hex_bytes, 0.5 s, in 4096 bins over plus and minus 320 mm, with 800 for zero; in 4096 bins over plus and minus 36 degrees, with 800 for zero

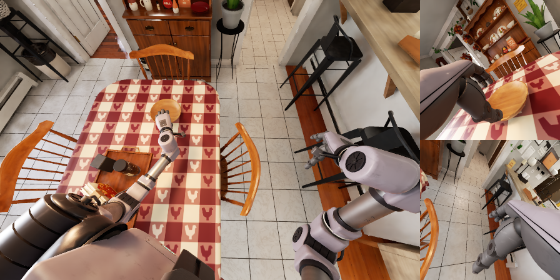R 357 465 154, 0 100 0, 50 0 87, 96, tips 15 -12 123, 26 105 124, 5 106 125, -16 106 122, -40 102 103. L -248 726 441, -17 83 53, 26 56 -79, 63, tips 15 -8 124, 24 -85 125, 5 -86 125, -14 -85 122, -36 -86 109. Base. Head 30 67. Camera 1632, 0 92 39, 100 0 0

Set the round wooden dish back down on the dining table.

done
